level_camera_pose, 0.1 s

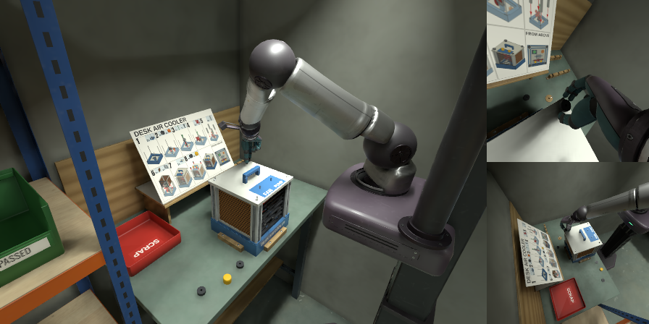R 21 481 978, 0 100 0, 10 0 99, 34, tips 15 22 124, 24 71 126, 6 72 125, -10 41 66, -21 39 59. Base. Camera 735, 0 46 89, 100 -1 0
R505620495500600500510500599034t500500500i500500500m500500500r500500500l500500500 B500500500

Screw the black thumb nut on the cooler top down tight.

R505620494500600499511501599024t500505500i500494500m500495500
